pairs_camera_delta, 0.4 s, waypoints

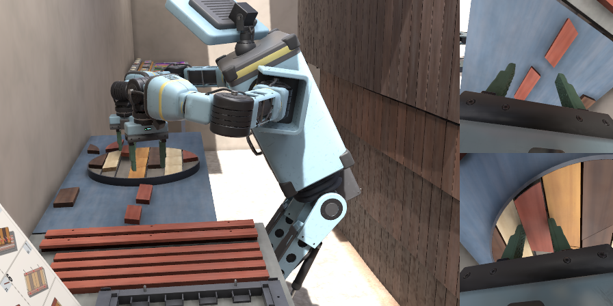R -376 -22 2090, 2 96 27, 100 -4 8, 40. L -226 32 1573, 2 96 27, -94 11 -33, 70. Base. Camera 583, -2 -96 -27

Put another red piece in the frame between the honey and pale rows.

R: position x=-1 y=+9 z=+6 grip=-8 | L: position x=+0 y=+0 z=+0 | base forward=+0 left=+0 turn_left=+0.0
